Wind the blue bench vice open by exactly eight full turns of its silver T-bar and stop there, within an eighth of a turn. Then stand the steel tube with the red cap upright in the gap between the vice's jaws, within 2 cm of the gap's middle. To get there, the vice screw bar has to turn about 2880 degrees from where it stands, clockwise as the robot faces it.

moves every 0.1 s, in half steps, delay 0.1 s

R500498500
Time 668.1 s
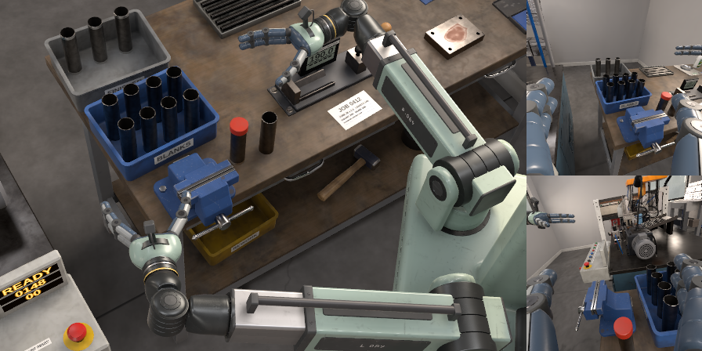C556 R523816542416508446447511584126t500425646i512574647m488574647e586812553 L469807442477519595597498524126t500575645i512426647m488426647e507799384

L514510503502500487500
L537528507504500469500
L561546512506500447500
L577560516508500430500
L587568518507500421500
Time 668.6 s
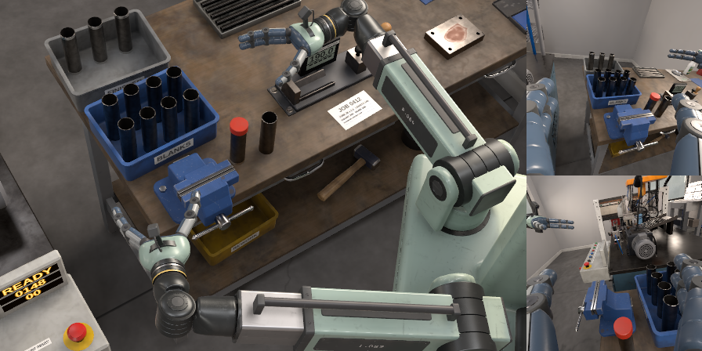C556 R523816542416508446447511584126t500425646i512574647m488574647e586812553 L475812443481521596595480524126t500575645i512426647m488426647e510802385

L593574519506498416500
L595576520504498415500
L596576518499498415500
L593574519499496415500
L589574519498496414500
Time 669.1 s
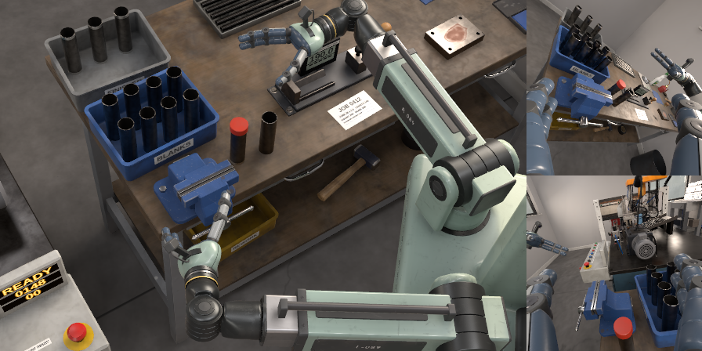C556 R523816542416508446447511584126t500425646i512574647m488574647e586812553 L493827447492525597568431523126t500575645i512426647m488426647e522812388

L577576520495496415500
L561578521493496414500
L549582522490494415500
L546586525488494416500
L548592528486492415500
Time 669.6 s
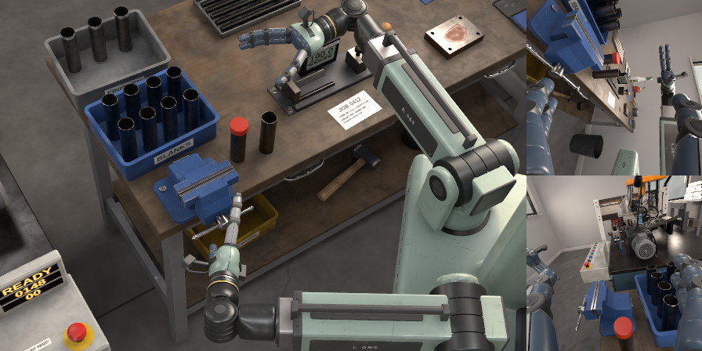C556 R523816542416508446447511584126t500425646i512574647m488574647e586812553 L507843451505529596517405527126t500575645i512426647m488426647e529822391

L553600533483492416500
L558604535483490416500
L562606537481490417500
L557604539479490421500
L544602542480492428500
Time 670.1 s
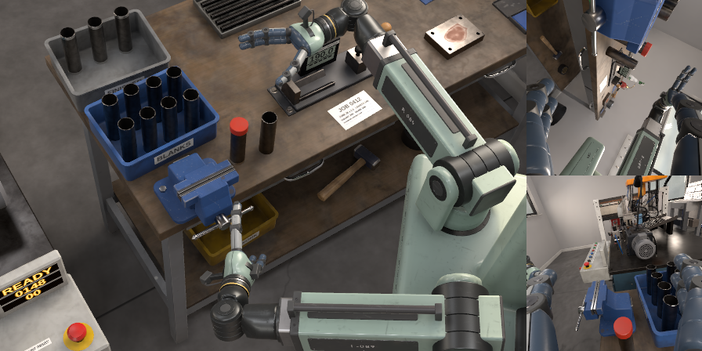C556 R523816542416508446447511584126t500425646i512574647m488574647e586812553 L519863458517532593462415536126t500575645i512426647m488426647e532836398

L525598554483494445500
L509592571
L508582584
L515574588
L523568576
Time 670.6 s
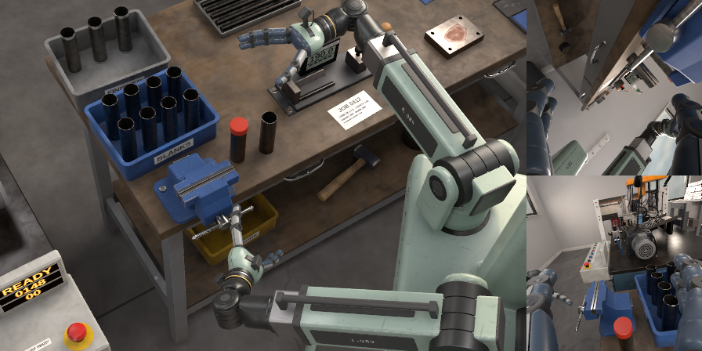C556 R523816542416508446447511584126t500425646i512574647m488574647e586812553 L523882471524534591438433541126t500575645i512426647m488426647e531850408

L528568556
L523580534
L515596514
L490608493
L460612469
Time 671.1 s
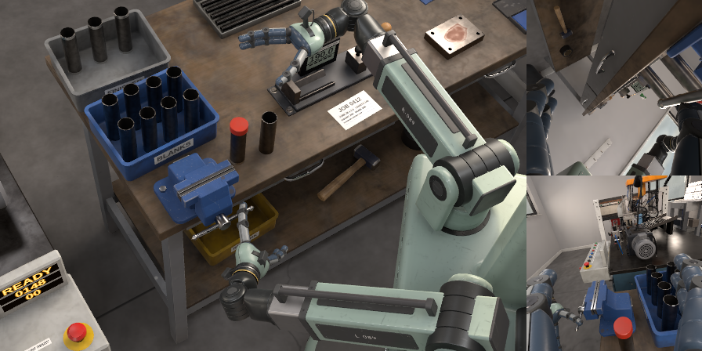C556 R523816542416508446447511584126t500425646i512574647m488574647e586812553 L527897480524534591438433541126t500579643i512426647m488426647e533863417

L425596450t500495502
L398562432t500494503
L385512426
L386462428t500499501
L410414442t500503499
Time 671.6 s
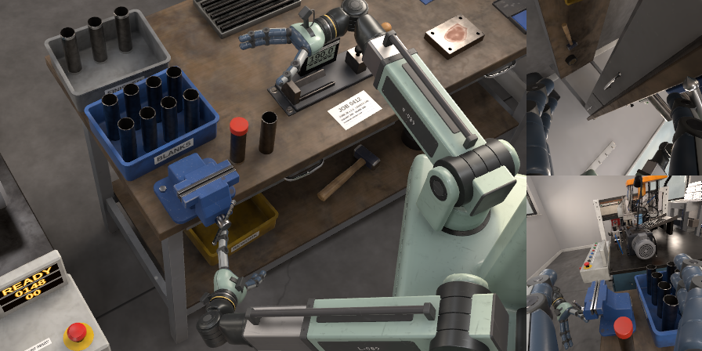C556 R523816542416508446447511584126t500425646i512574647m488574647e586812553 L513910470524534591439432541125t500569648i512426647m488426647e521876411

L441380462t500507497
L485366490t500511495
L529368519t500515494
L567392544t500519492
L601428563t500520492
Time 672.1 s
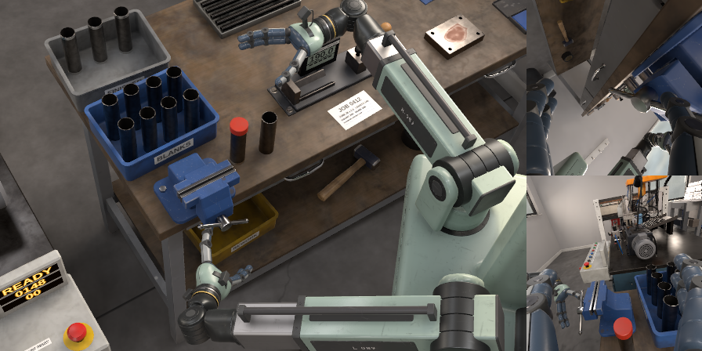C556 R523816542416508446447511584126t500425646i512574647m488574647e586812553 L507890466523535591437434542123t500567648i512426647m488426647e514860406

L614480567t500514493
L611532564t500506497
L588578548t500499500
L557612528t500493504
L514626503t500488507
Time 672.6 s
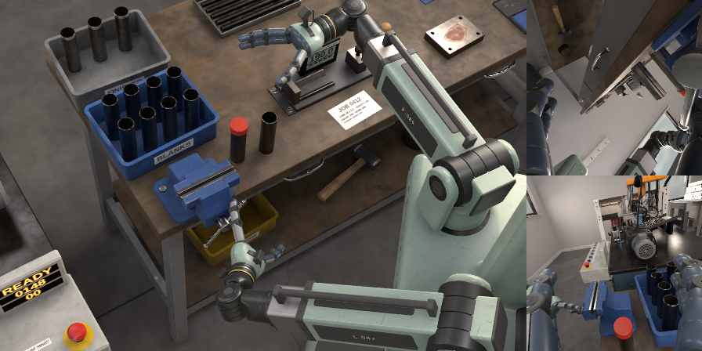C556 R523816542416508446447511584126t500425646i512574647m488574647e586812553 L526891478523533591437433540126t500593635i512426647m488426647e532857415

L470632479t500479512
R495502502 L429612458t500472517
L397580438t500468517
L381526428t500471513
L385464430t500483506
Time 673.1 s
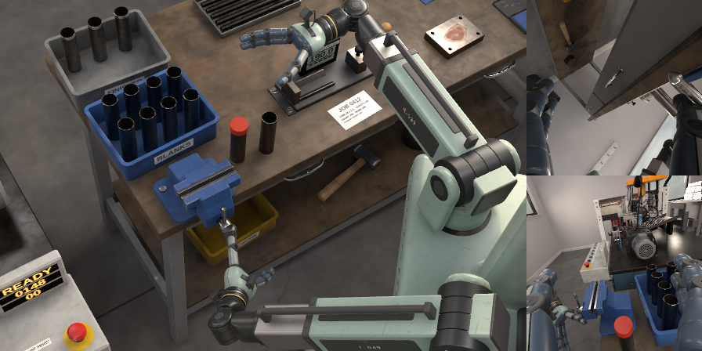C556 R523816542416508446447511584126t500425646i512574647m488574647e586813553 L518911471522534592441430540126t500571647i512426647m488426647e527875412

L414414444t500494502
L444380464t500504499
L488368492t500512497
L529368519t500521494
L568392547t500529492
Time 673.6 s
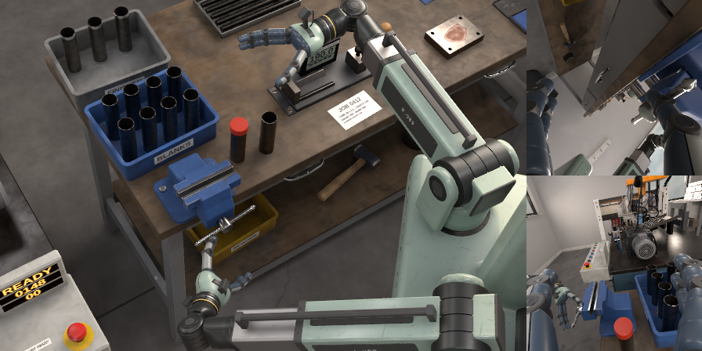C556 R523816541416508446447511584126t500425646i512574647m488574647e586812553 L506895463523535591438434542102t500546653i512426647m488426647e514865404

L598426568t500536490
L610478581t500543488
L604536569t500513495
L580580546t500499501
L549612526t500494503
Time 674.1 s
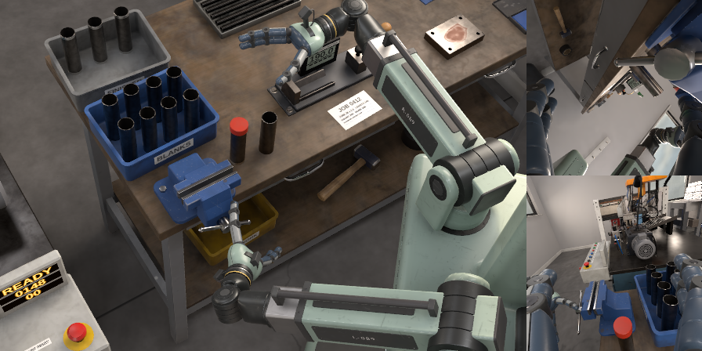C556 R523816542416508446447511584126t500425646i512574647m488574647e586812553 L525888476523535591438434541126t500581642i512426647m488426647e530855412

L509624500
L468622475
L431594450
L400564431
R496500500 L387514427t500497501
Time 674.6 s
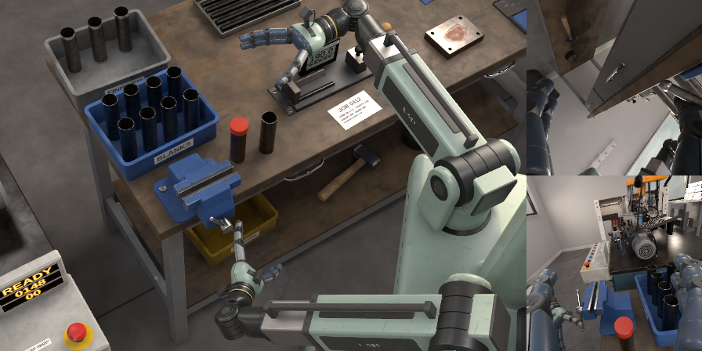C556 R524816542416508446447511584126t500425646i512574647m488574647e586812553 L523909473524534591439432541126t500576645i512426647m488426647e530873413

L388462429
L409416444t500503499
L440380464t500508498
L484366492t500512496
L529366519t500516494
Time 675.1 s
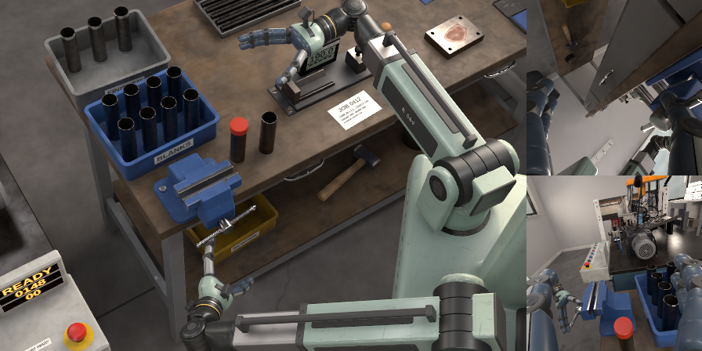C556 R523816542416508446447511584126t500425646i512574647m488574647e586812553 L507900462524535591438433542119t500563650i512426647m488426647e515869404

L569390545t500519492
L602424564t500522491
L616478568t500515493
L611532564
L588578548t500499501
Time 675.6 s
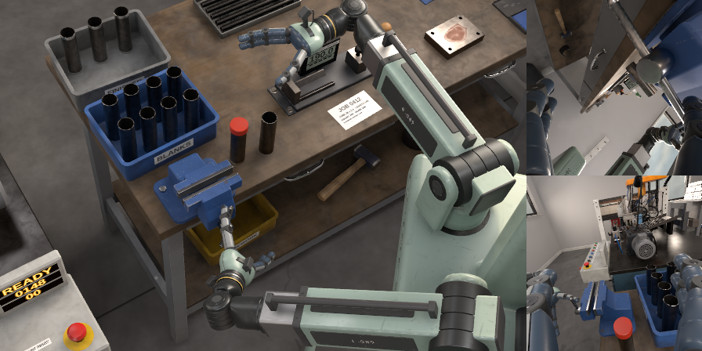C556 R523816542416508446447511584126t500425646i512574647m488574647e586812553 L520885471523535591437434541126t500587639i512426647m488426647e527854409

L557612530t500493504
L514626503t500487507
L471628477t500481511
L438610458t500476513
L418576444t500477511
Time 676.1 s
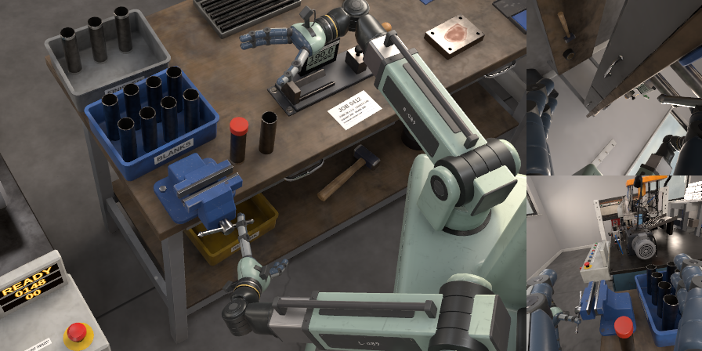C556 R524816542416508446447511584126t500425646i512574647m488574647e586812553 L527905474523533591440431540126t500588639i512426647m488426647e534869413

L425542452t500481508
L451516469t500490504
hold
Lt500501500
Lt500504498
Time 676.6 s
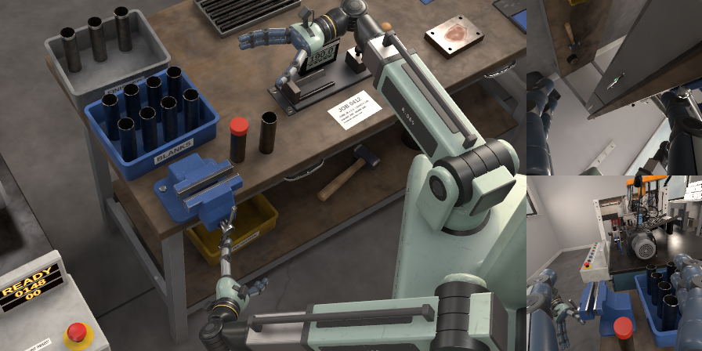C556 R523816542416508446447511584126t500425646i512574647m488574647e586812553 L517913467523534591438433541120t500564650i512426647m488426647e523878407

Lt500507497
Lt500509496
L497498501t500511496
Lt500511496
Lt500511496
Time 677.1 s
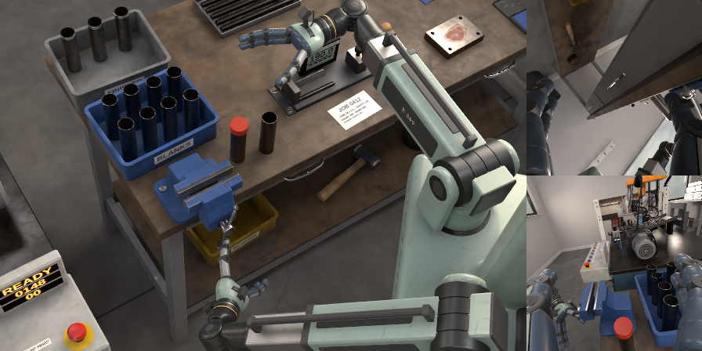C556 R523816542416508446447511584126t500425646i512574647m488574647e586812553 L517913467523534591438433541125t500568648i512426647m488426647e522878407

Lt500511495
Lt500510495
Lt500509496
Lt500508497
hold
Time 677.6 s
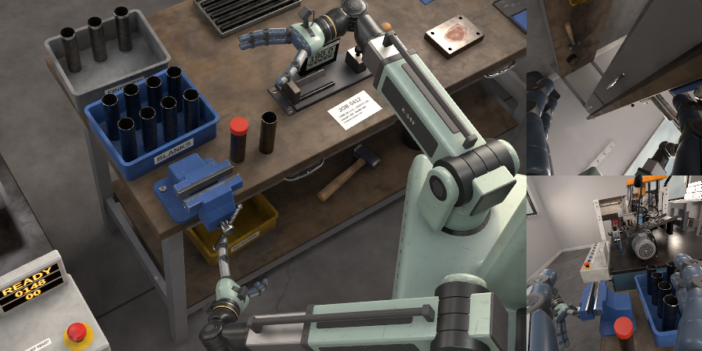C556 R523816542416508446447511584126t500425646i512574647m488574647e586812553 L517913467523534591438433541126t500577644i512426647m488426647e523878407

Lt500504498
Lt500502499
L483490498t500501499
L462480497
L442464487t500501499
L433446478
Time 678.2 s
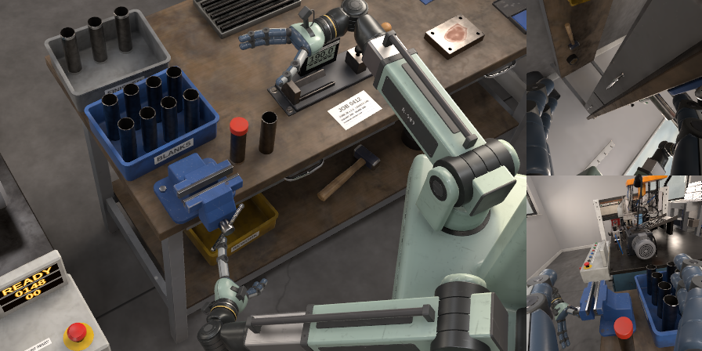C556 R523816542416508446447511584126t500425646i512574647m488574647e586812553 L515912466523534591438433541126t500575646i512426647m488426647e521878407

L438426472
L454410471t500508497
L481396480
L508390493t500507497
L540396513t500506497
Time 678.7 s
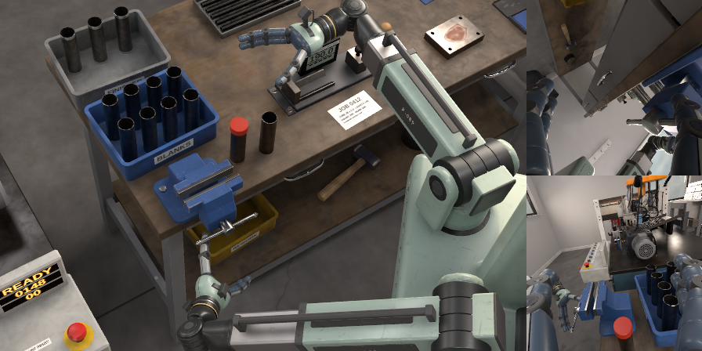C556 R523816542416508446447511584126t500425646i512574647m488574647e586812553 L505899462524535591438434542126t500575646i512426647m488426647e513866403

L570408534
L594440553t500504498
L611478564t500502498
L610526563t500499500
L598572555t500496502
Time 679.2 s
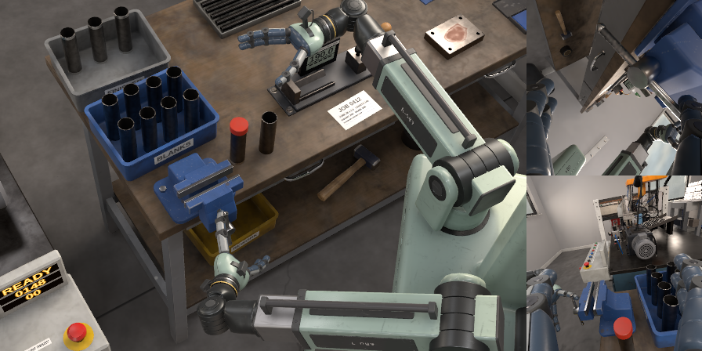C556 R523816542416508446447511584126t500425646i512574647m488574647e586812553 L518884469523535591437435541126t500582642i512426647m488426647e526853408

L566606534t500493504
L528628511t500489506
L486628488t500484508
L449614468t500482509
L422584455t500483507
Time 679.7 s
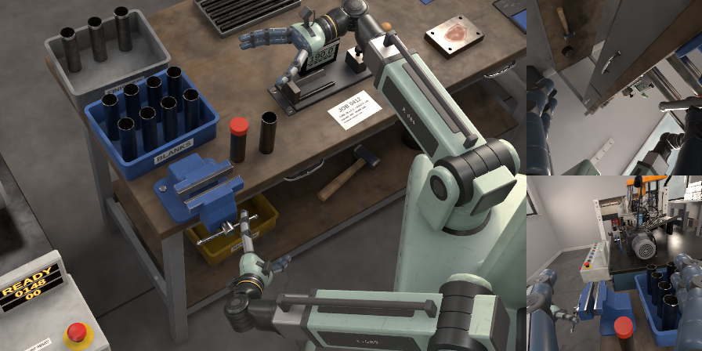C556 R523816542416508446447511584126t500425646i512574647m488574647e586812553 L529901475523533591439432541126t500584641i512426647m488426647e535867413

L407550450t500486505
L405512449t500493502
L409480449t500500501
L422452450t500506499
L436430458t500510497
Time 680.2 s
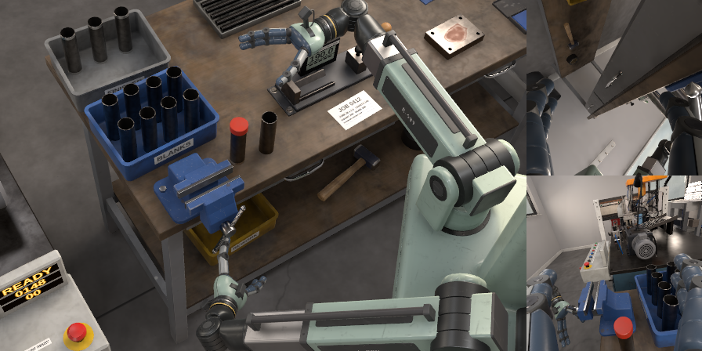C556 R523816542416508446447511584126t500425646i512574647m488574647e586812553 L514910466524534591439432541118t500562650i512426647m488426647e520875407

L460412469t500512495
L483398480t500515494
L516394499t500516494
L545396518t500515494
L575418539t500512494
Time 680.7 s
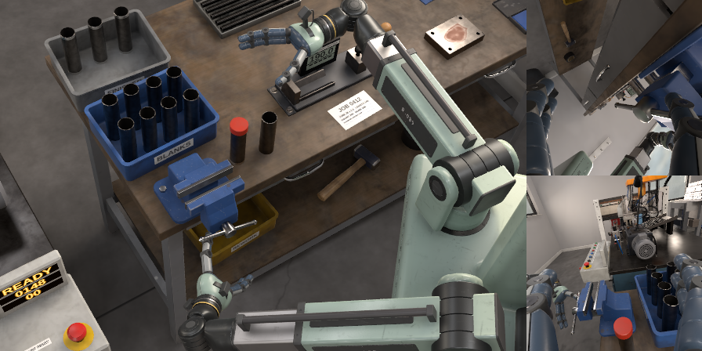C556 R523816542416508446447511584126t500425646i512574647m488574647e586812553 L507894461524535591438434542126t500570647i512426647m488426647e515862402

L600448556t500509495
L610492563t500505497
L610538563t500501500
L588582548t500496502
L559616529t500492504
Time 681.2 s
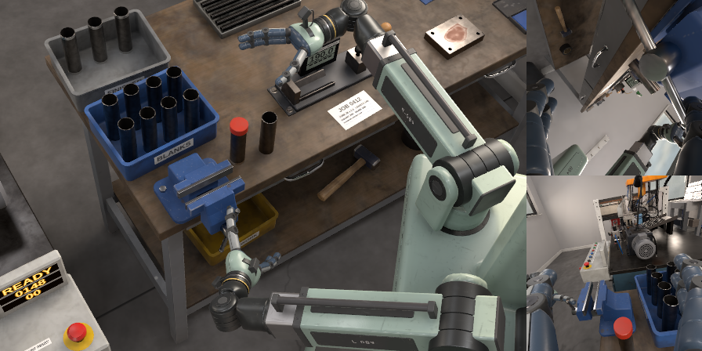C556 R523816542416508446447511584126t500425646i512574647m488574647e586812553 L524885471523534591437434541126t500586639i512426647m488426647e532854409

L515630505t500487507
L475628483t500482509
L440606464t500480510
L416578452t500483508
L406542447t500486506
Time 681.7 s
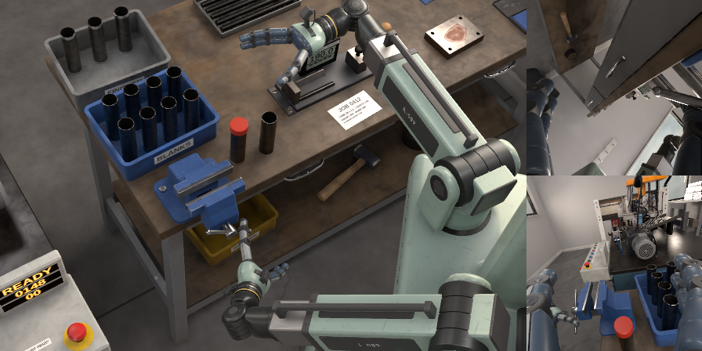C556 R524816542416508446447511584126t500425646i512574647m488574647e586812553 L527906472523534591440431541126t500579643i512426647m488426647e533871411

L404508446
L414474449t500501500
L425448452t500506498
L443426461t500510497
L463408471t500513496
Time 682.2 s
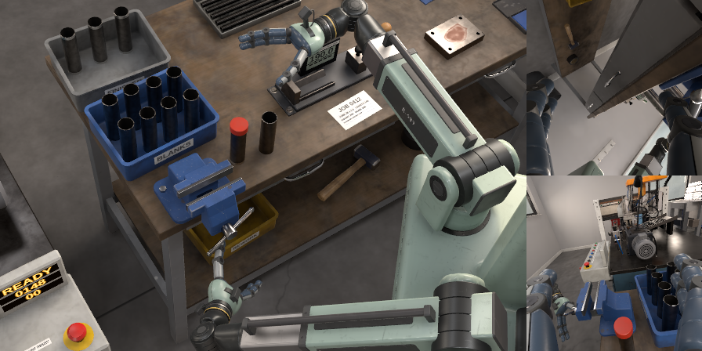C556 R523816542416508446447511584126t500425646i512574647m488574647e586812553 L511907463524534591439433542118t500562650i512426647m488426647e518873404

L492398485t500515494
L520392501t500515493
L551402523t500515493
L581422544t500513494
L602460559
